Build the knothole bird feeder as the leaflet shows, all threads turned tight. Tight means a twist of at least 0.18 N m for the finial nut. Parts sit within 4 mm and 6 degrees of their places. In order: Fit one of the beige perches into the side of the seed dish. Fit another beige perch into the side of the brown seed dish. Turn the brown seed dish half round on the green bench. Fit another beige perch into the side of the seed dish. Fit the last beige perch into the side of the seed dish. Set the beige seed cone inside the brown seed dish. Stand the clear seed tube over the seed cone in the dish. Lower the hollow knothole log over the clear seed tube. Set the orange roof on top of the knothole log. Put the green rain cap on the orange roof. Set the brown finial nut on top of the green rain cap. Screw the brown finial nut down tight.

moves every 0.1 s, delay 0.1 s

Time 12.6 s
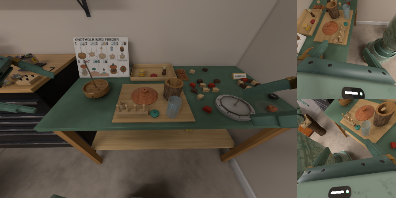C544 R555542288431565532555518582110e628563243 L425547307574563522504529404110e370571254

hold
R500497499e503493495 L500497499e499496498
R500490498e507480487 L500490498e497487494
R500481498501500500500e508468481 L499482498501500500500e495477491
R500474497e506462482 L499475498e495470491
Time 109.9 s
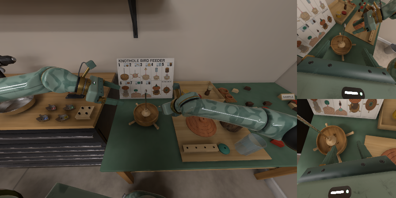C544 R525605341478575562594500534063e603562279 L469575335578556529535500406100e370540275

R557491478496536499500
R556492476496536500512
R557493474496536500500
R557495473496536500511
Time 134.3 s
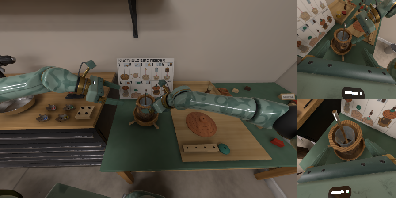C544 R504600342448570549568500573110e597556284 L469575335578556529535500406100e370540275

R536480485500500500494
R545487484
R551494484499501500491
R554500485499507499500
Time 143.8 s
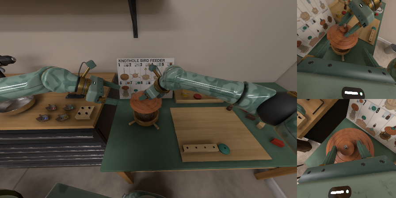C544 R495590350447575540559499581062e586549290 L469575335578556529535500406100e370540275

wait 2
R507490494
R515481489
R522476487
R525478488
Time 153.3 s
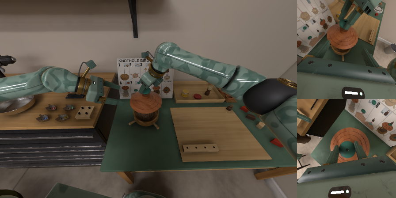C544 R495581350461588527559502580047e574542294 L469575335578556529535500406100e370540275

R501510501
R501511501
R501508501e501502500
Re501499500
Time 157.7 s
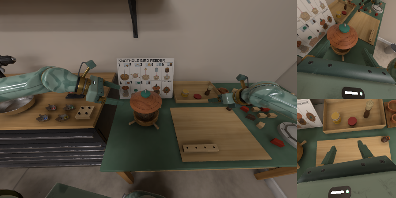C544 R601602350495575566600500508067e630556247 L469575335578556529535500406100e370540275

R554523505507523500500
R552524505507523499500
R551525505507524498500
R547527507506523498500
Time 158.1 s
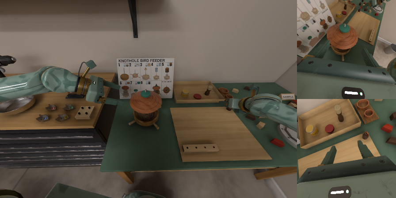C544 R623612352518568571597500475067e630561244 L469575335578556529535500406100e370540275

R542528507506521498500
R532526506505517498500
R521520505504513498500
R510510503502507499500
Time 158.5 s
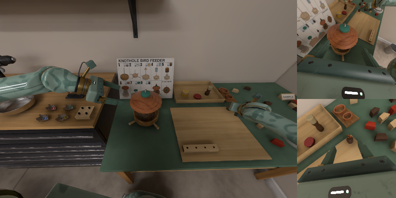C544 R637623355537563569588500452067e626568248 L469575335578556529535500406100e370540275

hold
hold
hold
hold
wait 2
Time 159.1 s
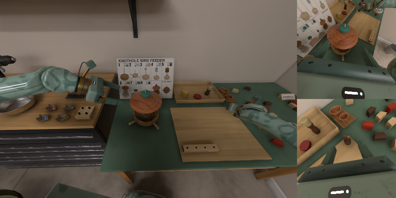C544 R638624355538562568587500451067e625569248 L469575335578556529535500406100e370540275

R499499500500501500500
hold
hold
hold
R506509509500500499490
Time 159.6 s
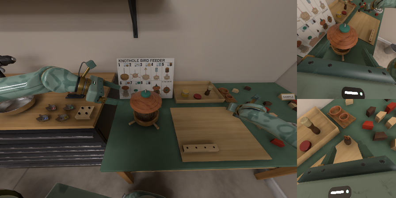C544 R638623355539562568586500450067e625569249 L469575335578556529535500406100e370540275

R511518517500499499485
R512521520
R510518517
R508515514
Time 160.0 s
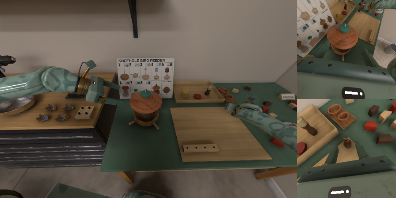C544 R642630361539562568587500451052e619572257 L469575335578556529535500406100e370540275

R506512511
R504507506
hold
hold
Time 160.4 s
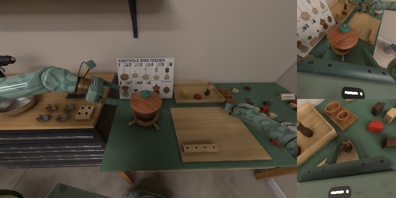C544 R644635365539562568587500451052e615574261 L469575335578556529535500406100e370540275

R499499500500500500460
R500500500500500500460
R500500500500500500469
hold
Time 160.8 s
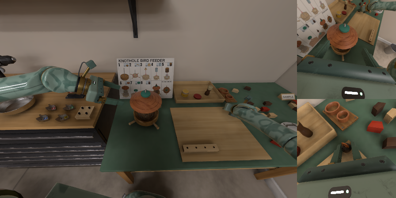C544 R644635365539562568587500451029e615574261 L469575335578556529535500406100e370540275

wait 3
R495488499500498500500
R488475499500495500500
R476464498500491500500
R465462497500488500500
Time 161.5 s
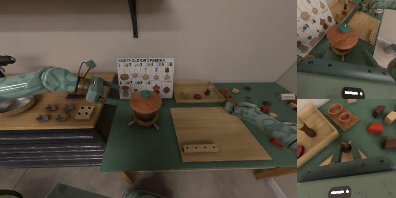C544 R641628365536562570589499455029e619570257 L469575335578556529535500406100e370540275

R457464497500486500500
R452468497500485500500
R449471497500485500500
R449473496500485500500
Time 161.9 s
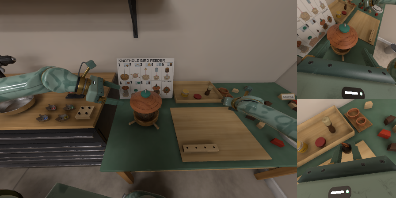C544 R625616364524562575596499470029e624566253 L469575335578556529535500406100e370540275

R448474496500485501500
R447475495500485501500
R447475495500485500500e501488505
R446476495500485500500
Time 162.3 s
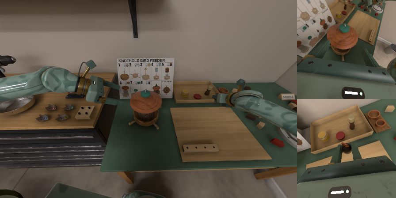C544 R604605363508562578600500491029e626562253 L469575335578556529535500406100e370540275

R446476495500485500500
R445477495500485500500
R446478495500485500500
R445479494500485500500
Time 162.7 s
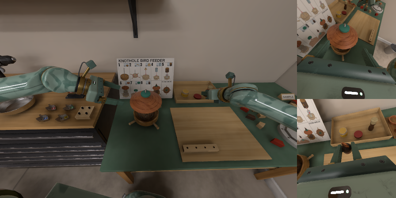C544 R582595361491562578599499512029e625558256 L469575335578556529535500406100e370540275

R446479494500485500500
R446479494500485501500
R446480493500485501500
R445481493500485500500
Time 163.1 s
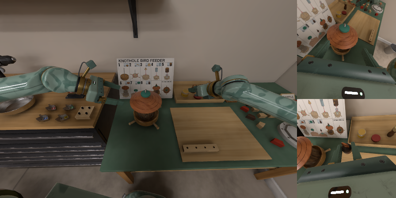C544 R559587358475562574594499533029e621555263 L469575335578556529535500406100e370540275

R445481493500485500500
R445482493500486500500
R445483493500486500500
R444484492500485500500
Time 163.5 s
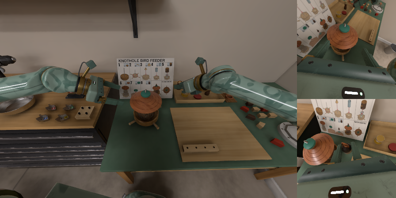C544 R533578356458562566584499554029e611551275 L469575335578556529535500406100e370540275

R444486492500485501500
R445487492500485501500
R446493492500486500500
R449498492501486500500
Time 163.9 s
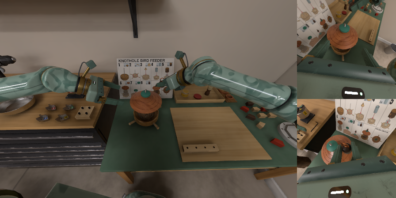C544 R513573353446562557573500569029e602549282 L469575335578556529535500406100e370540275

R460504494501489501500
R472507495500492501500
R486505497500496500500
R496501499500498500500
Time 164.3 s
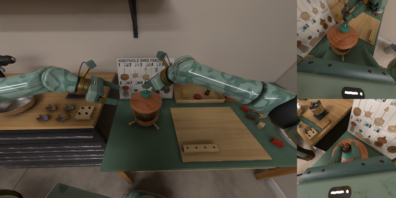C544 R495575351437561547560500580029e591550288 L469575335578556529535500406100e370540275

hold
R501500499
R500500499
hold
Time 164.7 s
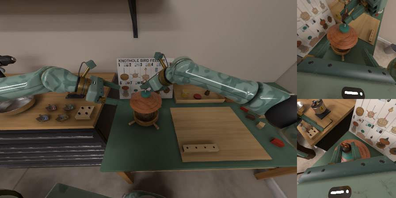C544 R495575351437561547559500581029e591550288 L469575335578556529535500406100e370540275

hold
R501504499
R501509499
R501510499
R501508499
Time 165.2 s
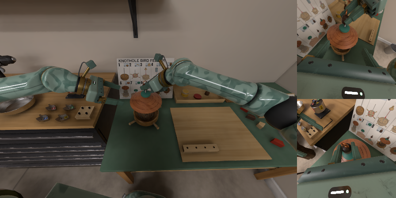C544 R495577350436561547559500581029e591552288 L469575335578556529535500406100e370540275

R501506499
R500507499
hold
hold
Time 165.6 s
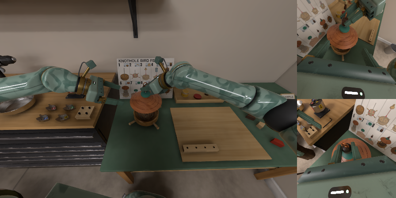C544 R495578351436560548559499581029e592553288 L469575335578556529535500406100e370540275

hold
R500504499
R500501499
R500497501
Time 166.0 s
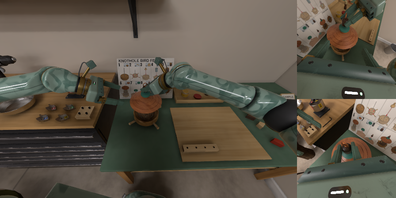C544 R495579350437561547559499581029e592553288 L469575335578556529535500406100e370540275

R500497501
hold
R499500500
R499500499
R499500498
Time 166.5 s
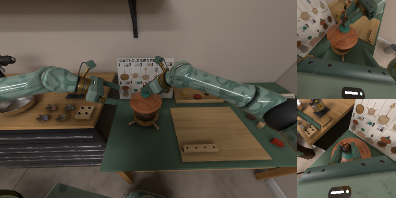C544 R495578351437561547559500581029e591553288 L469575335578556529535500406100e370540275

hold
R501500498
hold
R502500500
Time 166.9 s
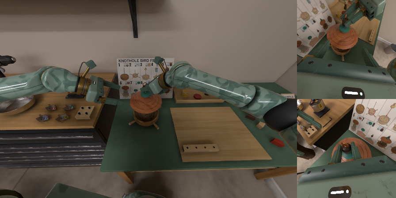C544 R495579350437561547559500581029e591553288 L469575335578556529535500406100e370540275

hold
R501500501
R500499501
R499500501
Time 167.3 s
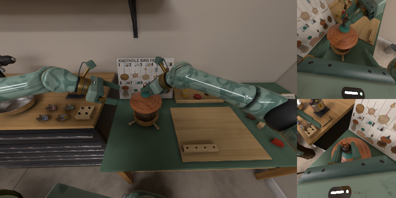C544 R495579350437561547559500581029e592553287 L469575335578556529535500406100e370540275

hold
R499502500
R500503500
R500504500
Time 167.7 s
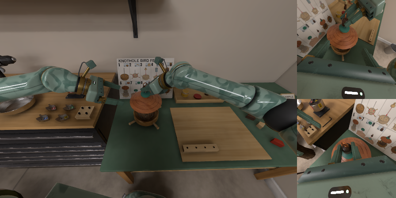C544 R495579350437562547559500581029e591553288 L469575335578556529535500406100e370540275

hold
R499501500
hold
hold
R499500500500500500522
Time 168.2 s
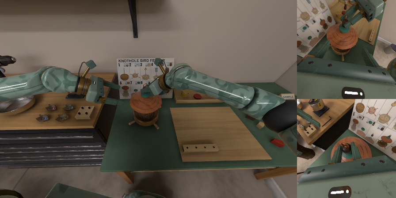C544 R495580350437561547559500581028e591554288 L469575335578556529535500406100e370540275

hold
hold
hold
hold
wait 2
